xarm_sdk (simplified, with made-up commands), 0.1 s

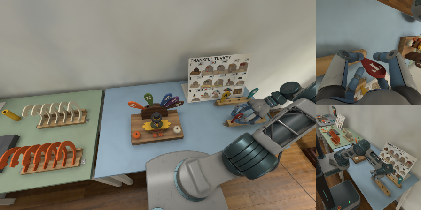R 332 -362 84, 1 58 -81, 69 59 43, 42, tips 0 -31 157, 31 0 157, 0 31 157, -31 0 158. Base. Head -7 54. Camera 12 153 742, 58 -8 -81, -13 -99 0
arm.set_servo_cartesian([331.6, -361.9, 83.8, 152.1, -23.1, 142.2])
arm.set_gripper_position(224)
arm.move_thumb(0.0, -30.5, 157.5)
arm.move_index(30.8, 0.0, 157.4)
arm.move_middle(0.0, 30.7, 157.2)
arm.move_ring(-30.7, 0.0, 157.6)
base.move(0.0, 0.0, 0.0)
head.move(-7.5, 54.2)

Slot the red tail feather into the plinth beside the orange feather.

arm.set_servo_cartesian([331.3, -362.1, 83.7, 152.0, -22.8, 142.3])
arm.set_gripper_position(215)
arm.move_thumb(0.0, -28.0, 157.5)
arm.move_index(28.3, 0.0, 157.3)
arm.move_middle(0.0, 28.8, 157.2)
arm.move_ring(-28.3, 0.0, 157.6)
base.move(0.1, 0.0, 0.0)
